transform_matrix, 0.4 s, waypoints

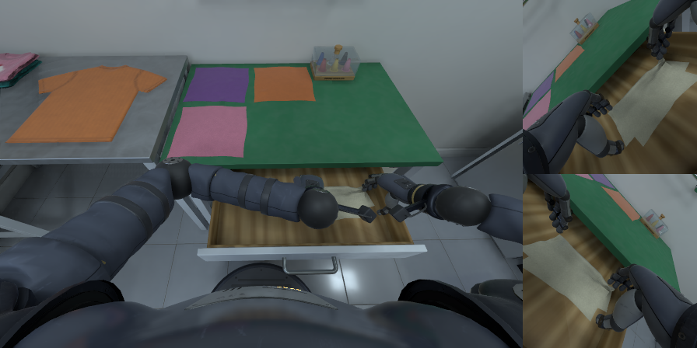R 368 -334 737, 3 -1 -100, 97 23 3, 62, tips 15 8 124, 21 86 125, 4 85 125, -12 86 121, -27 88 110. L 364 -140 738, 3 0 -100, -98 20 -3, 62, tips 15 -8 124, 21 -85 125, 4 -85 126, -13 -86 122, -28 -88 109. Base. Head 0 57. Camera 120 0 1265, 54 0 -84, 0 -100 0
right matrix: -0.231 0.973 0.028 0.368 0.973 0.231 -0.005 -0.334 -0.012 0.026 -1.000 0.737; gripper: 0.062; thumb: 0.015 0.008 0.124; index: 0.021 0.086 0.125; middle: 0.004 0.085 0.125; ring: -0.012 0.086 0.121; little: -0.027 0.088 0.110
left matrix: -0.205 -0.978 0.028 0.364 -0.979 0.205 -0.001 -0.140 -0.005 -0.028 -1.000 0.738; gripper: 0.062; thumb: 0.015 -0.008 0.124; index: 0.021 -0.085 0.125; middle: 0.004 -0.085 0.126; ring: -0.013 -0.086 0.122; little: -0.028 -0.088 0.109
base: 0.000 0.000 0.000
head: -0.002 1.002

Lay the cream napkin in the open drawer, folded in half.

right matrix: -0.215 0.976 0.020 0.390 0.977 0.215 0.004 -0.338 0.000 0.020 -1.000 0.680
left matrix: -0.067 -0.998 0.018 0.392 -0.998 0.066 -0.001 -0.123 0.000 -0.018 -1.000 0.680; index: 0.021 -0.086 0.125
